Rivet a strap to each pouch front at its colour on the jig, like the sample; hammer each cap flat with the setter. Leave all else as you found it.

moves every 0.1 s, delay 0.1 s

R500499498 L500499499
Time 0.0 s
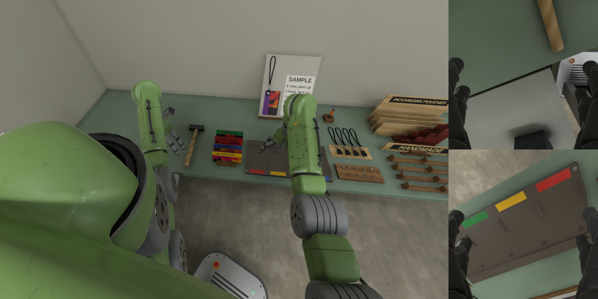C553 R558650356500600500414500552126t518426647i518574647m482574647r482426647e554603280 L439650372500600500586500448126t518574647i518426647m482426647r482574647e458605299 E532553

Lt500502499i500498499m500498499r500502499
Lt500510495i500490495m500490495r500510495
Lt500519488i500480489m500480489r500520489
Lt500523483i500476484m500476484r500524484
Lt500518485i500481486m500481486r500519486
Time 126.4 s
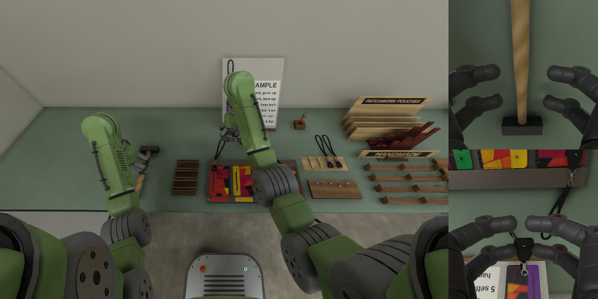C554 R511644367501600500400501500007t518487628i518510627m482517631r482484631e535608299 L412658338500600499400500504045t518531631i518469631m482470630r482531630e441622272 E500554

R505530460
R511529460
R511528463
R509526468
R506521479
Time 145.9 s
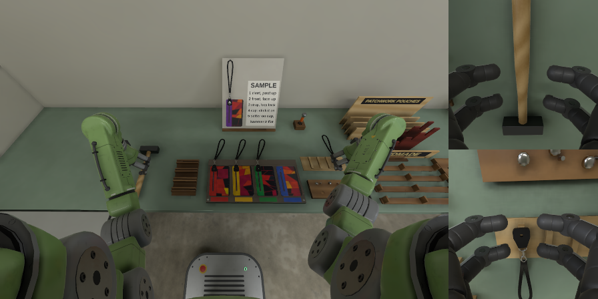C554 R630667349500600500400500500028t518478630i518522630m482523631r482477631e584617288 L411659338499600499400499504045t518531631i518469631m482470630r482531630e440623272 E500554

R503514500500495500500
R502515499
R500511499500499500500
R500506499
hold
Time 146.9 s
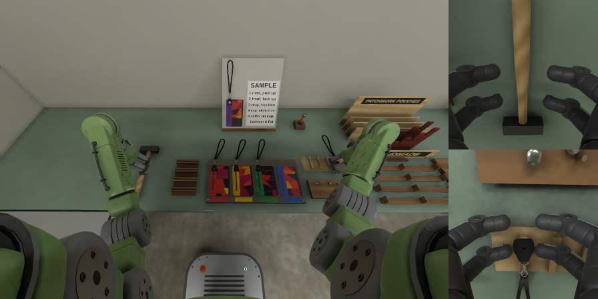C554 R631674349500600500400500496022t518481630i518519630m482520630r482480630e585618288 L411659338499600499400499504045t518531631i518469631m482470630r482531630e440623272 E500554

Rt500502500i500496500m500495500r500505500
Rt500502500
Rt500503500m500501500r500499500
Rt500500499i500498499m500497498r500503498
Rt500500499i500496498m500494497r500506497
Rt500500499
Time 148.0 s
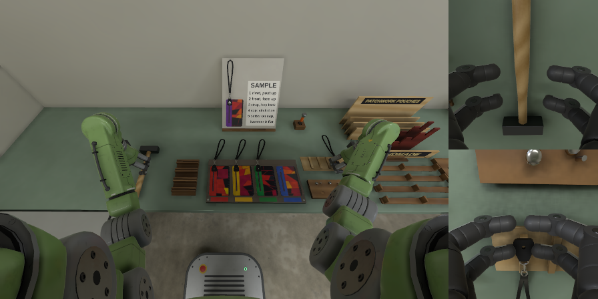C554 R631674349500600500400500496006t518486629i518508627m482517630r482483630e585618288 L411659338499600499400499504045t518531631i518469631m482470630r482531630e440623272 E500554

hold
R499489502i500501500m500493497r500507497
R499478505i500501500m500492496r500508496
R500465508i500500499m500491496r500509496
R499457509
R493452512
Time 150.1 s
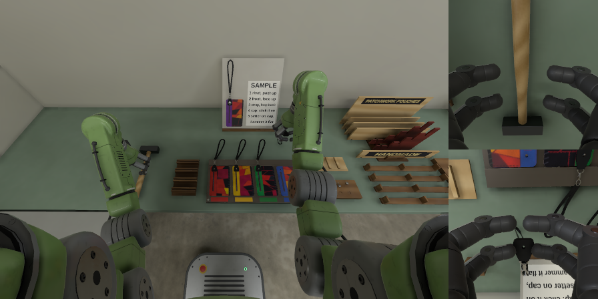C554 R564643368501600500400501500006t518486629i518508627m482517631r482483631e556608296 L411659338499600499400499504045t518531631i518469631m482470630r482531630e440623272 E500554

R501531461
R509531459
R511530461500500501500
R510527467
R506522478
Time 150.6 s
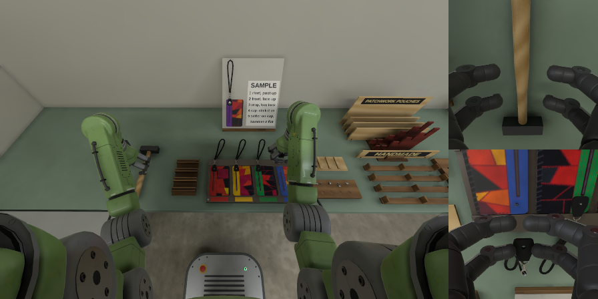C554 R562658349500600501400500500006t518486629i518508627m482517631r482483631e555623277 L411658338500600499400500503045t518531631i518469631m482470630r482531630e440623273 E500554

R503517488
R501509495
hold
hold
hold
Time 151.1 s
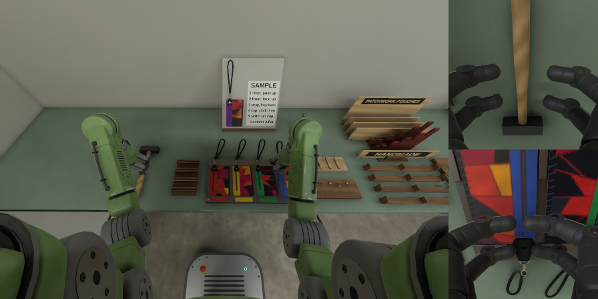C554 R564666343500600500400500500006t518486629i518508627m482517631r482483631e555629270 L411659338500600499400500504045t518531631i518469631m482470630r482531630e440623273 E500554

hold
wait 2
R501508500
R501517501e500506499
R501517501
R501512500
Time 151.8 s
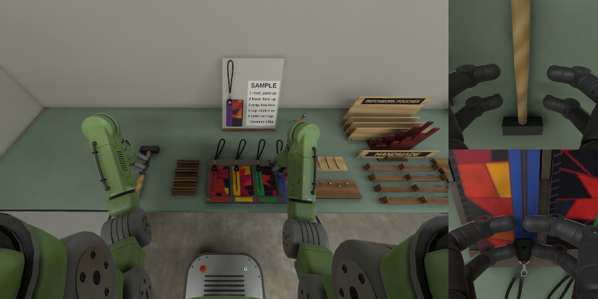C554 R564670343500600500400500500006t518486629i518508627m482517631r482483631e555630270 L411659338500600499400500504045t518531631i518469631m482470630r482531630e440623273 E500554

R500506499
hold
R500500499
hold
hold
hold
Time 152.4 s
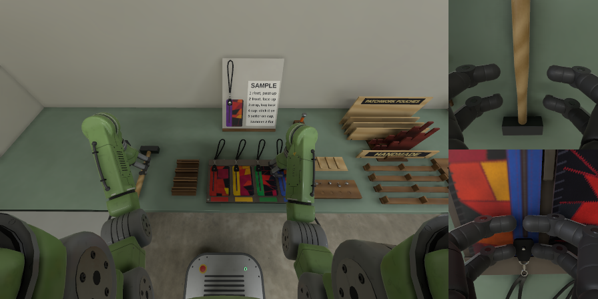C554 R564673343500600500400500500006t518486629i518508627m482517631r482483631e555632270 L411659338500600499400500504045t518531631i518469631m482470630r482531630e440623273 E500554

Rm500492496r500508496
Rt500497501i500505502m500496498r500504498
Rt500493502i500512503m500503500r500497500
Rt500492502i500514503m500506500r500494500
Rt500494501m500507500r500493500
Rm500504500r500496500
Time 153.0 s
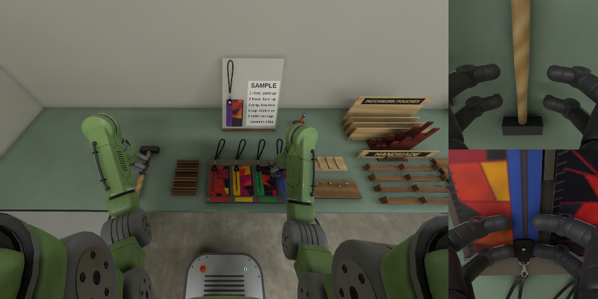C554 R564673343500600500400500500024t518479630i518519630m482520631r482480631e555632270 L411659338500600499400500504045t518531631i518469631m482470630r482531630e440623273 E500554

hold
hold
R500496499
R501487499
R504479498t500506500i500496500m500496500r500504500
R512474496500499500500i500495500m500495500r500505500
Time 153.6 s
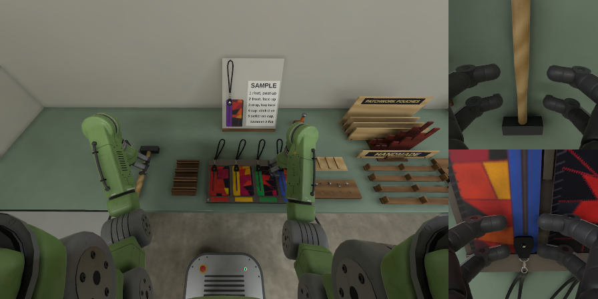C554 R564671343500600500400500500029t518477630i518522630m482523630r482477631e555631270 L411659338500600499400500504045t518531631i518469631m482470630r482531630e440623273 E500554

R524475493500497500500m500495500r500505500
R537485489500496500500t500500499i500498499m500498499r500502499
R545495486499495500500t500498500i500499500m500499500r500501500
R548498486499495500500i500498500m500499500r500501500
R549498486500495500500t500501499i500495498m500495498r500505498
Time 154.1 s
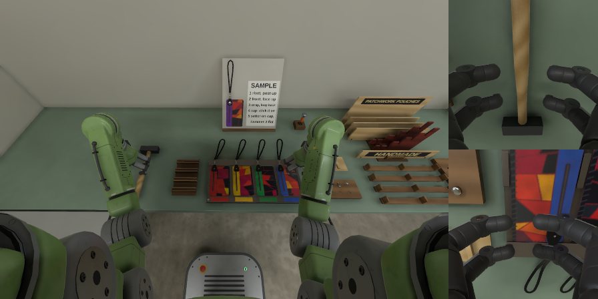C554 R580661339500600500400500494020t518482630i518518630m482518630r482482630e559624269 L411659338500600499400500504045t518531631i518469631m482470630r482531630e440623273 E500554

R549498486500495499500t500501500i500499500m500499500r500501500
R548498486500495499500t500501501i500501501
R547498487500495499500t500501501m500502501
R548498486500495499500
R548498486500495499500
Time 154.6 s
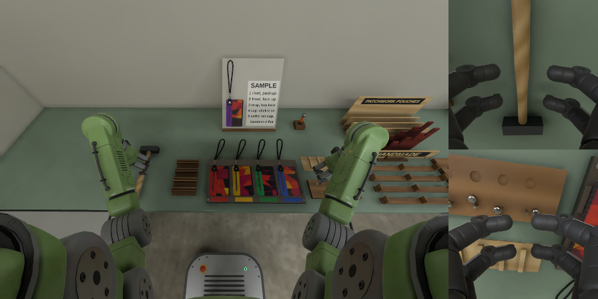C554 R606660332499600500401499484018t518483631i518516631m482516630r482484630e568621270 L411659338500600499400500504045t518531631i518469631m482470630r482531630e440623273 E500554

R546499487500495499500
R540503488500495499500
R531507491500496499500
R516512495
R505512498
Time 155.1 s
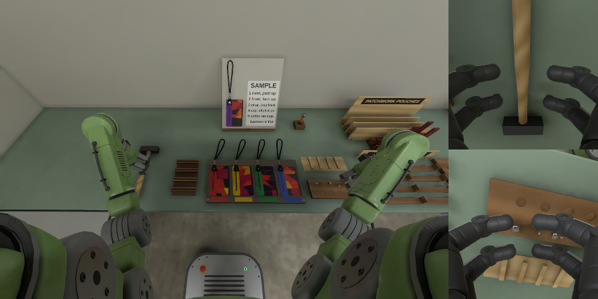C554 R629662326500600500403499475018t518483631i518517631m482517630r482484630e578619272 L411659338499600499400500504045t518531631i518469631m482470630r482531630e440623273 E500554

hold
R499500499
hold
hold
hold
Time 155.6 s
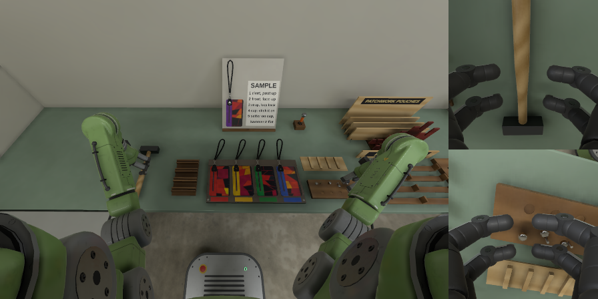C554 R631665326500600500403500475018t518483631i518517631m482517630r482484630e578621272 L411659338499600499400500504045t518531631i518469631m482470630r482531630e440623273 E500554

R500507500501500500500
R500514501
R500514500
R500511500
R500506499
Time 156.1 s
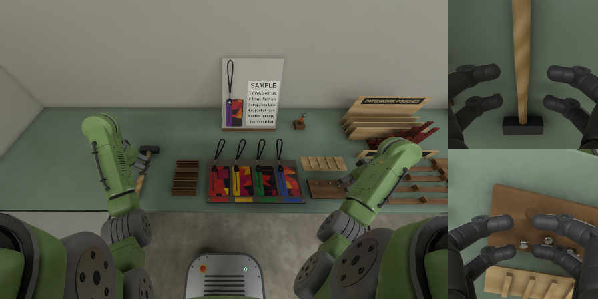C554 R631671326500600500403500475018t518483631i518517631m482517630r482484630e578623272 L411659338499600499400499504045t518531631i518469631m482470630r482531630e440623273 E500554

hold
hold
Rt500503500i500497500m500498501r500502501
Rt500506500i500495500m500496501r500504501
Ri500495500m500495500r500505500
Rt500504500i500495500m500495500r500505500
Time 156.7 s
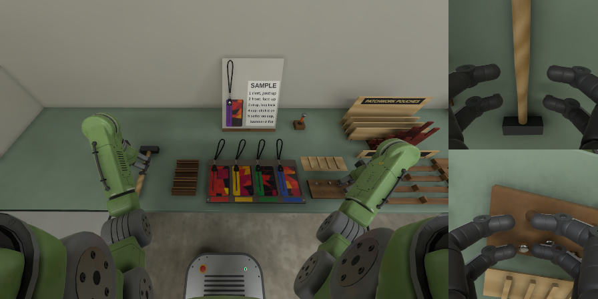C554 R631672326500600500403500475010t518487631i518513631m482514631r482486631e578624272 L411659338499600499400499504045t518531631i518469631m482470630r482531630e440623273 E500554

Rt500503500i500495500m500495500r500505500
Rt500503500i500495500m500499500r500501500
Rt500504500i500495500m500500499r500500499
Rt500504500i500495500m500500499
Rt500504500
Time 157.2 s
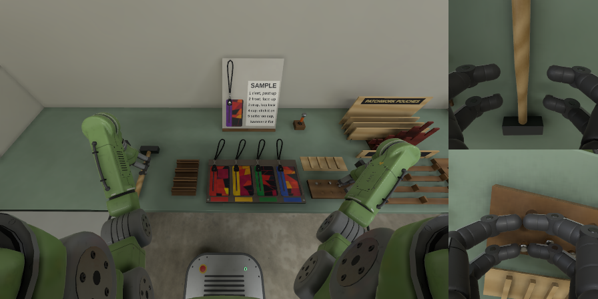C554 R631672326500600501403500475000t518492631i518507631m482512631r482488631e578624272 L411659338499600499400500504045t518531631i518469631m482470630r482531630e440623273 E500554

Rt500500498i500497497m500496498r500504498
Rt500500498i500497497
Rt500501498i500496497m500494498r500506498
Rm500495499r500505499
hold
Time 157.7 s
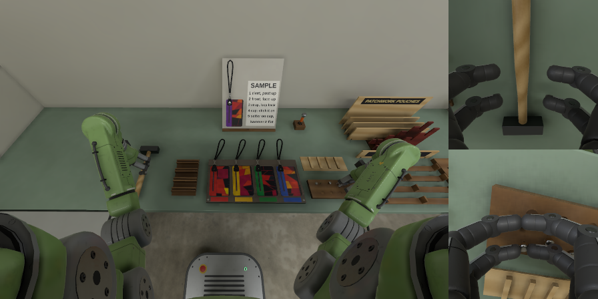C554 R631671326500600501403500475000t518492630i518505630m482511630r482489630e578624272 L411659338499600499400499504045t518531631i518469631m482470630r482531630e440623273 E500554

hold
R500493499
R499483499
R491475501
R479473502
